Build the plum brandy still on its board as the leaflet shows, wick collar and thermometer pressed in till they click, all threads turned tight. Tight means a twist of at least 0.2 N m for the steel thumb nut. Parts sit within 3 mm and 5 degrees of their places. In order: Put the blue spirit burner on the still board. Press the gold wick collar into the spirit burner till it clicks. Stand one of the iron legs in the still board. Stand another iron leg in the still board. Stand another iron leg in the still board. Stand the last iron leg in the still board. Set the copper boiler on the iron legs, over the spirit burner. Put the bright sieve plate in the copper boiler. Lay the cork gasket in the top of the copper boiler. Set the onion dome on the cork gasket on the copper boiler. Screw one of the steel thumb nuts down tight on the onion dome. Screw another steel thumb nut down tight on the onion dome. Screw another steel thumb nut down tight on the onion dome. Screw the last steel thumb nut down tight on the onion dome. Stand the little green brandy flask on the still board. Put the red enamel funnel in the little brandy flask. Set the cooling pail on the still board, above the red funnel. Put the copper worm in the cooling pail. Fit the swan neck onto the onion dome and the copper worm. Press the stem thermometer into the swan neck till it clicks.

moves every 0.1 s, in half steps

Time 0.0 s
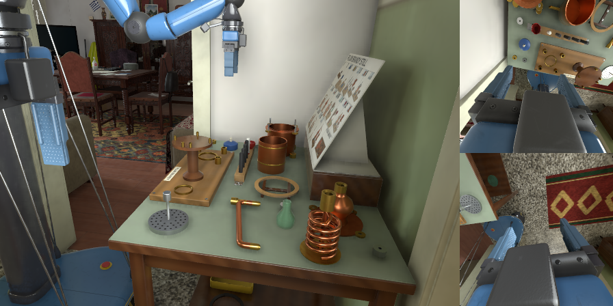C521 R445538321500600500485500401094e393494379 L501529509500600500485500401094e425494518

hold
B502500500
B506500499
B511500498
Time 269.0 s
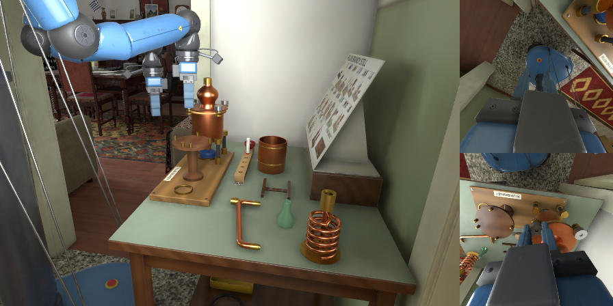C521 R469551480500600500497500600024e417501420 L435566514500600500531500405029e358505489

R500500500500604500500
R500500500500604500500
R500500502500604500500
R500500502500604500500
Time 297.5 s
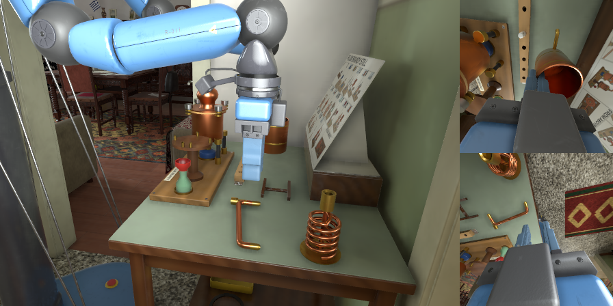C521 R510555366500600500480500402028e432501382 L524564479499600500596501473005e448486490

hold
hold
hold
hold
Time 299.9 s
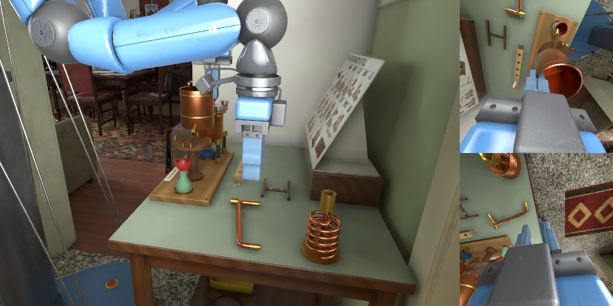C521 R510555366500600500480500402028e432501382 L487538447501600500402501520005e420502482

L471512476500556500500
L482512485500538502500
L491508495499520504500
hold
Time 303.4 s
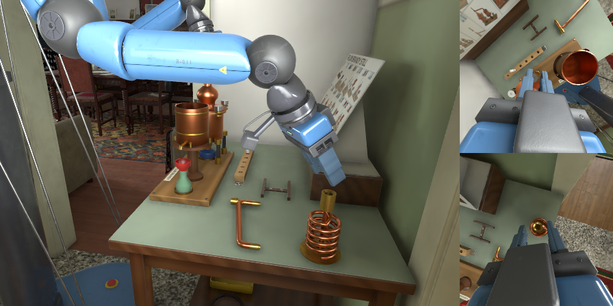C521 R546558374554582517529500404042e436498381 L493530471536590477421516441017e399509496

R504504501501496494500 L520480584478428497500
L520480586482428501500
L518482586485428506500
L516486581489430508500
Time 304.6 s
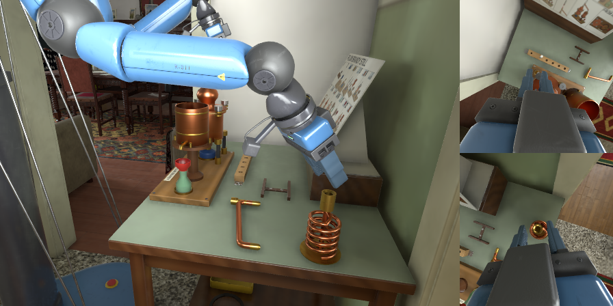C521 R546559374556581518531500405042e436498381 L499523504542591502506500400017e404508499

R500518502
R500538502
R500546502
R502542500
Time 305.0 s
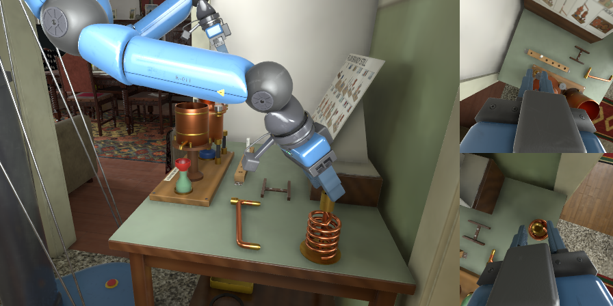C521 R546567374556581518531500405042e438497380 L499523504542591502505500400017e404508499

R500538500
R498530500
R498516500
R500504500
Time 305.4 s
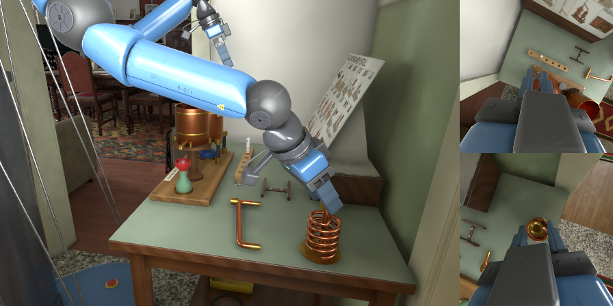C521 R546572374556581518531500405042e441495380 L499523504542591502505500400017e404508499

R500500500
R500500500500500502460
R498500500500500502460
R500498500500500500460
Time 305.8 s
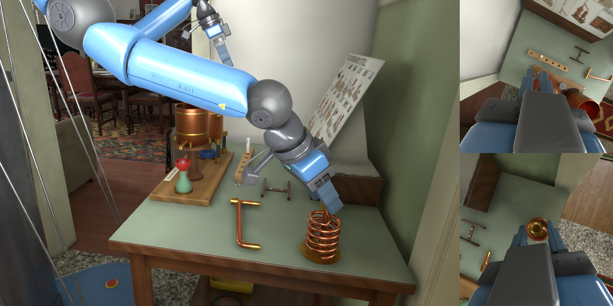C521 R546572374556581518531500405037e441495380 L499523504542591502505500400017e404508499

hold
R500500500500500500471
R498500500
hold
hold
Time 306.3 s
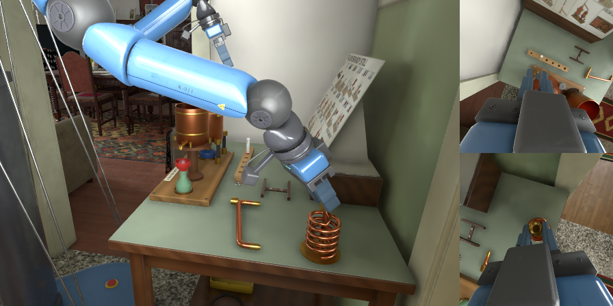C521 R546572374556581518531500405026e441495380 L499523504542591502505500400017e404508499

hold
hold
R500476500
R500450502
R499420504
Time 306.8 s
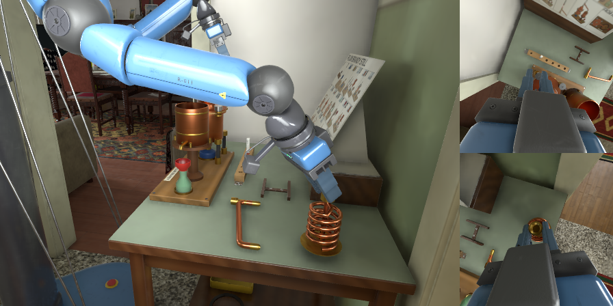C521 R546565374555581518531500405026e439497380 L500523504542591502505500400017e404508499

R495402505
R491394509
R486394514
R483396520
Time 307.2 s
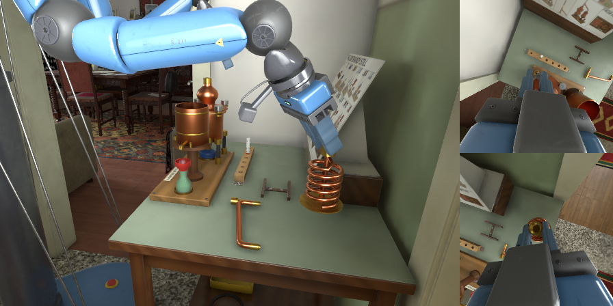C521 R543543376555581518530500405026e433500382 L499523504542591502505500400017e404508499

R478398527
R471404534500498498500
R464408541
R456418548
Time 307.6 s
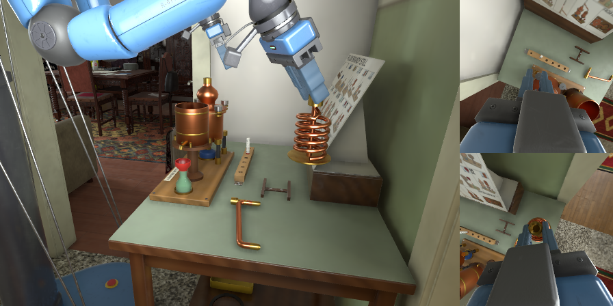C521 R536522384556581518531500405026e430502385 L499523504542591502505500400017e404508499

R449426557
R440438564
R435448569
R433464573
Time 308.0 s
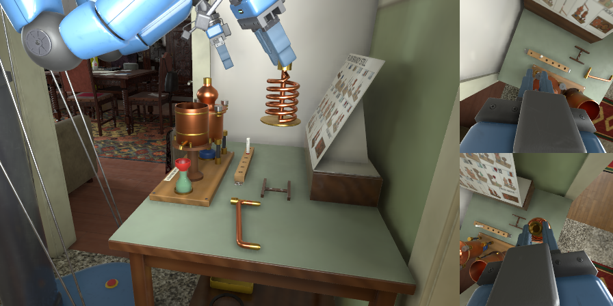C521 R523510398556581518531500405026e423504389 L499523504542591502505500400017e404508499

R430474577502498500500
R428484578
R428492578500498500500
R426498578
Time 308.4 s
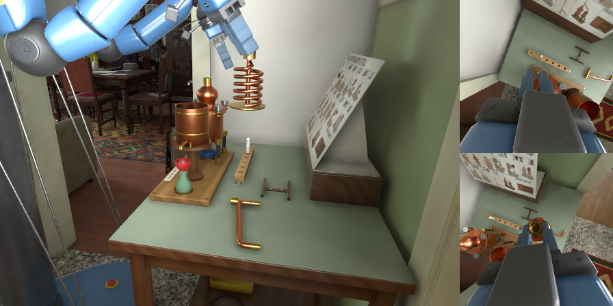C521 R507507415556581518532499405026e413507393 L499523504542591502505500400017e404508499

R426500578
R426500576
R428502576
R428504576502498500500
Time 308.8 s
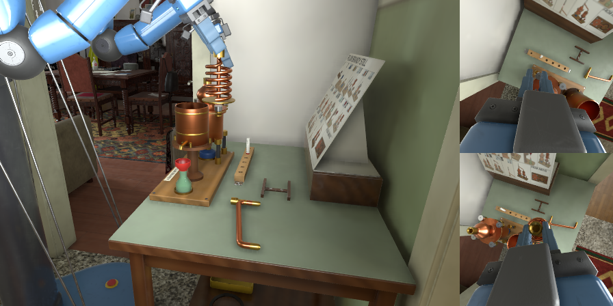C521 R491508432556581518532500405026e402509395 L499523504542591502505500400017e404508499

R428504576
R433506571
R440508562
R455512546
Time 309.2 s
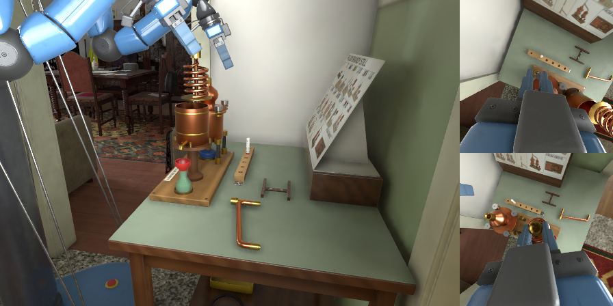C521 R477510446556581519532500405026e396510393 L499523504542591502505500400017e404508499

R471512530
R486508514
hold
hold
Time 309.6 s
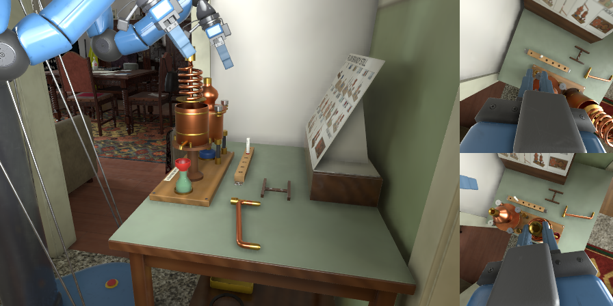C521 R474511449555581519532500405026e395510393 L499523504542591502505500400017e404508499

R500498500
R500500502
R498512502500498500500
R498526500
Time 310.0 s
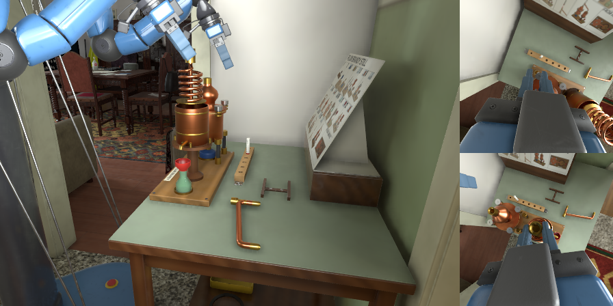C521 R474514449555581520533500406026e394510392 L499523504542591502505500400017e404508499

R500540498
R500550498
R498560500
R498568500
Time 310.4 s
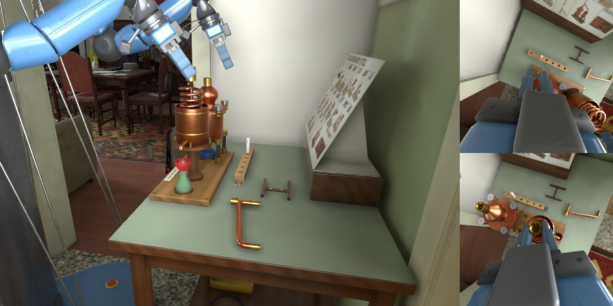C521 R475526449555581520533500406026e390510388 L499523504542591502505500400017e404508499

R500568500
R498564500
R498548500
R498530498
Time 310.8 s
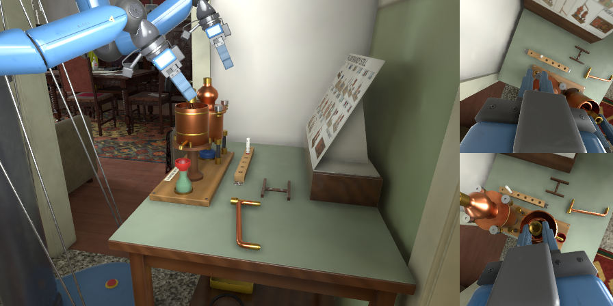C521 R475538449555581520533500406026e386509384 L499523504542591502505500400017e404508499

R500512500
R498502500
hold
R500500500
R500500500500500500510
